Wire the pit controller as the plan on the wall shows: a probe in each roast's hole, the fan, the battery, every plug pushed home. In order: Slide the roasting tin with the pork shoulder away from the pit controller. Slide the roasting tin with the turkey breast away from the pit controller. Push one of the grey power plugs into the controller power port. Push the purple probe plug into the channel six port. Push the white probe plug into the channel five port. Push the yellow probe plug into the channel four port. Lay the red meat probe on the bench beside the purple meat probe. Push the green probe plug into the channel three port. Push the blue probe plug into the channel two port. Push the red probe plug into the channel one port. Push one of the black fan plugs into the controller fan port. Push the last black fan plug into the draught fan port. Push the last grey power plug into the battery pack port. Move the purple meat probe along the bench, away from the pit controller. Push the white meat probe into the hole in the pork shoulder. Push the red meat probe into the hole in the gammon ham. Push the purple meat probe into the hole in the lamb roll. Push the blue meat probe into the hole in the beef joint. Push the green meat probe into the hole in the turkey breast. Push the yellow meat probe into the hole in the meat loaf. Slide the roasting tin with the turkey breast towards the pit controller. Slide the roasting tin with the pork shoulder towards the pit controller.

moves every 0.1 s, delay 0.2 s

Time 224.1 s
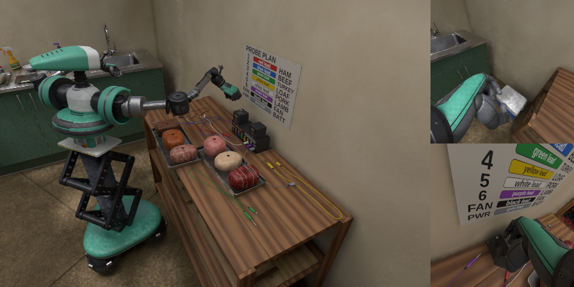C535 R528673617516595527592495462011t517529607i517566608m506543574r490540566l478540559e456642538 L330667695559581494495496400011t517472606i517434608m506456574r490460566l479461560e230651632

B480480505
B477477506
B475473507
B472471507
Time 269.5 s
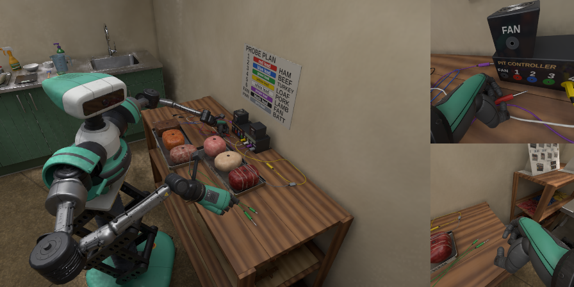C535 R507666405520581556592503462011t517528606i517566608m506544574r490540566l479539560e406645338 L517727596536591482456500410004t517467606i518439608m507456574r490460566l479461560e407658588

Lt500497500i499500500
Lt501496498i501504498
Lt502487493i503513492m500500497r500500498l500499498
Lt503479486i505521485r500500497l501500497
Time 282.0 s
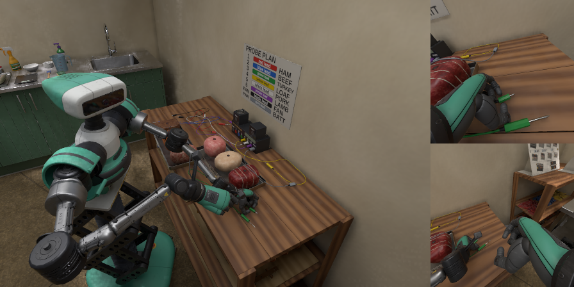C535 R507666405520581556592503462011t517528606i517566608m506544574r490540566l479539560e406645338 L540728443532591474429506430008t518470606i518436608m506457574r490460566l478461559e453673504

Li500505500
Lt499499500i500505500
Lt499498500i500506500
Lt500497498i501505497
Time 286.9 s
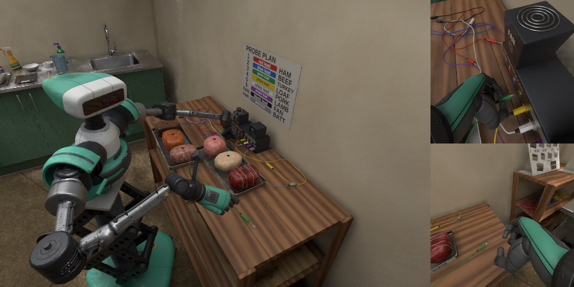C535 R507666405520581556592503462011t517528606i517566608m506544574r490540566l479539560e406644338 L531722576554584493545464418000t518465606i519444608m506455563r490457555l478458550e433669570

Lt502487493i503512492m500499498r499499499l500499499
L500500500t502489495i502511494m500500499
hold
L500500500499501501500t501489494m500500501r500500501l500501501
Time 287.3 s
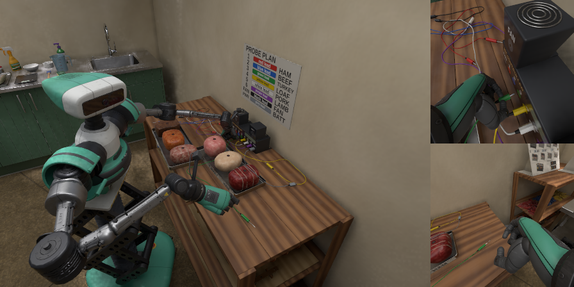C535 R507666405520581556592503462011t517528606i517566608m506544574r490540566l479539560e406644338 L531722576554584493545464418001t519465606i519444608m506454561r489456555l478457550e433669570

L500499500497504504500
L502499500496505506500
L503499501496504506500
L503500501498503504500
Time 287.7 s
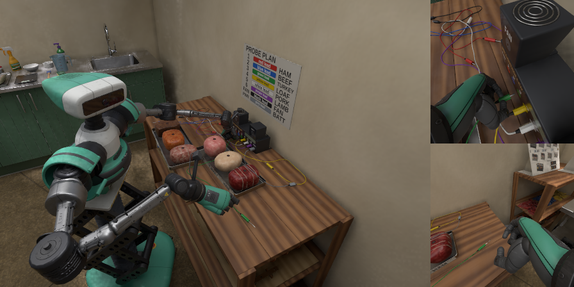C535 R507666405520581556592503462011t517528606i517566608m506544574r490540566l479539560e406644338 L531722576550586488543464417001t519465606i519444608m506454562r490456556l477458551e434669569

hold
hold
hold
hold
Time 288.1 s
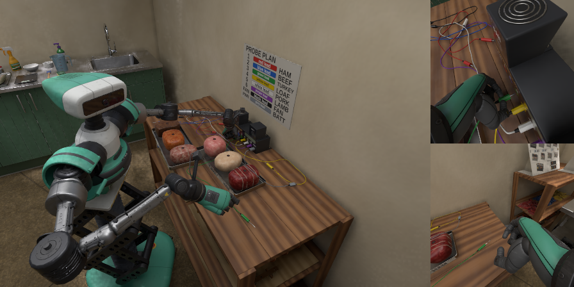C535 R507666405520581556592503462011t517528606i517566608m506544574r490540566l479539560e406644338 L532722576546587485542464417001t519465606i519444608m506454562r490456556l477458551e435668568

L500500502501500498500
L502500503502500496500
L504499504
L506499503
L507499503
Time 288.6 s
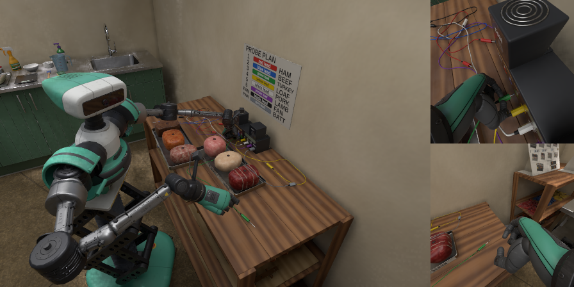C535 R507666405520581556592503462011t517528606i517566608m506544574r490540566l479539560e406644338 L532722577549586487541464416001t519465606i519444608m506454562r490456556l477458551e435669569

L507499503
L507499503t502486493i503513492l501500500
L507499502t503484491i504515490
L507497501t503482489i504518488
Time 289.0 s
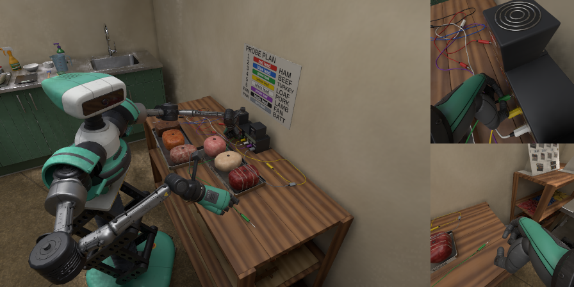C535 R507666405520581556592503462011t517528606i517566608m506544574r490540566l479539560e406644338 L535722578549586487541464416001t518465606i518444608m506454562r490456556l478458551e437669567

L508497501t504480487i505520485
L508498500t504478485i505522483
L509498500t505477485i506523482
L509499501t504477485
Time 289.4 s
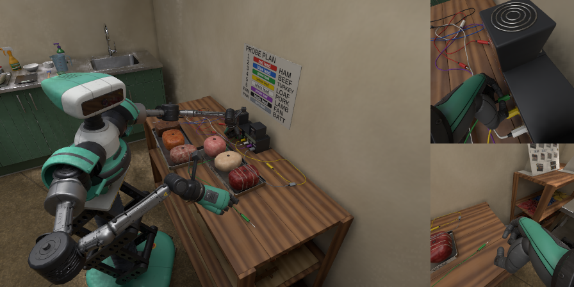C535 R507666405520581556592503462011t517528606i517566608m506544574r490540566l479539560e406644338 L535722579549586487541464416001t517465605i518443608m506454562r490456556l478458551e438668565

L508500501
L505500502
L505499503
L505498503
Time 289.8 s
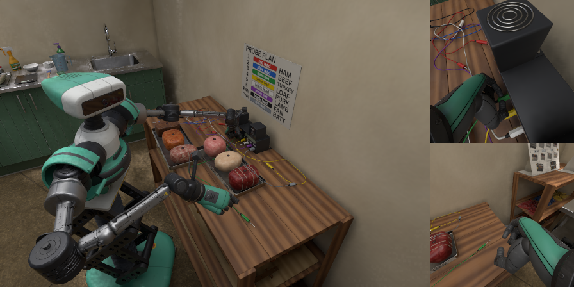C535 R507666405520581556592503462011t517528606i517566608m506544574r490540566l479539560e406644338 L536722579549586487541464416000t517464605i518443608m506454562r490456556l478458551e439668565

L505497502
hold
L505498501
L503499501
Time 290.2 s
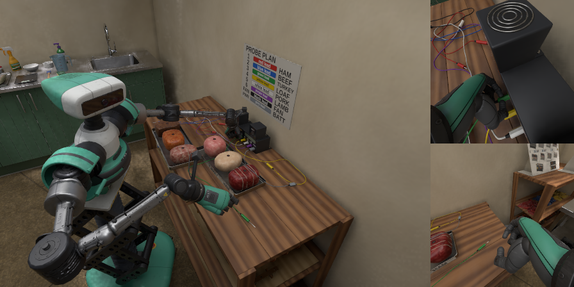C535 R507666405520581556592503462011t517528606i517566608m506544574r490540566l479539560e406644338 L536722579549586487541464416000t517464606i518443608m506454562r490456556l478458551e439668565

L501499501
L500499501
hold
L501499501
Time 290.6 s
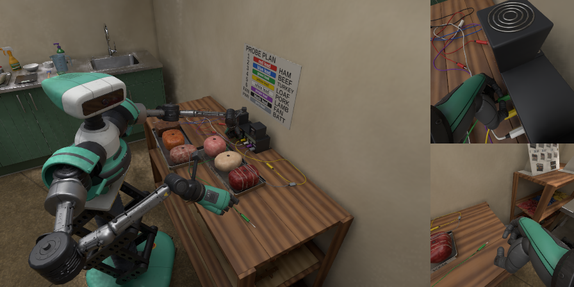C535 R507666405520581556592503462011t517528606i517566608m506544574r490540566l479539560e406644338 L536722579549586487541464416000t517464606i518444608m506454562r490456556l478458551e438668565

hold
Lt502482489i504518487
Lt501493497i502507497
L500498501t500501500i500500501
L498493502t500501500i499499500
L497487502t500502499i499498499
